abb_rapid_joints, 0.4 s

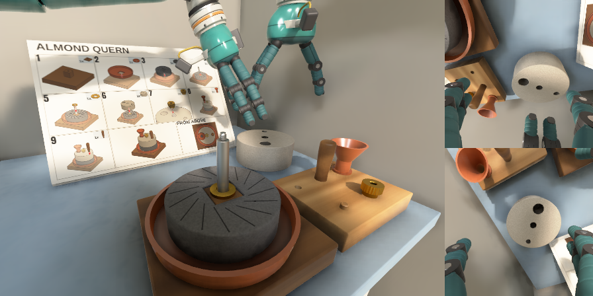R joints 113 32 -75 55 91 -93 -56, 630 -62 968, 7 -4 -100, -22 97 -5, 126, tips 0 -75 146, 12 74 147, -12 75 146. L joints 94 44 -57 81 -88 78 72, 578 23 937, 6 -41 -91, 96 28 -6, 126, tips 0 75 145, 12 -74 147, -12 -73 147. Torso joints 433. Base. Head 8 22. Camera 195 13 1006, 92 13 -37, 14 -99 0
T_ROB_R: MoveAbsJ [112.9,32.3,-75.1,54.7,90.9,-92.5,-56.3], vmax, fine, tool0;
T_ROB_R: g_MoveTo 126.1;
T_ROB_R: Set_thumb [0.0,-75.1,145.6];
T_ROB_R: Set_index [11.5,74.2,146.7];
T_ROB_R: Set_middle [-11.5,74.5,146.4];
T_ROB_L: MoveAbsJ [93.7,43.7,-56.5,80.9,-88.2,78.2,71.9], vmax, fine, tool0;
T_ROB_L: g_MoveTo 126.1;
T_ROB_L: Set_thumb [0.0,74.8,145.3];
T_ROB_L: Set_index [11.5,-73.6,146.8];
T_ROB_L: Set_middle [-11.5,-73.5,146.5];
Set_torso [432.5];
Set_base [0.0,0.0,0.0];
Set_head [7.9,21.9];

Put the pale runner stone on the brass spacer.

T_ROB_R: MoveAbsJ [111.1,30.9,-76.7,52.8,89.3,-89.5,-99.3], vmax, fine, tool0;
T_ROB_R: Set_thumb [0.0,-75.6,145.3];
T_ROB_R: Set_index [11.5,73.6,146.7];
T_ROB_L: MoveAbsJ [90.7,37.5,-54.0,63.4,-85.8,72.0,47.4], vmax, fine, tool0;
T_ROB_L: Set_thumb [0.0,75.3,146.0];
T_ROB_L: Set_index [11.5,-73.9,146.7];
T_ROB_L: Set_middle [-11.5,-72.9,147.0];
Set_torso [431.3];
Set_base [-0.1,0.0,0.0];
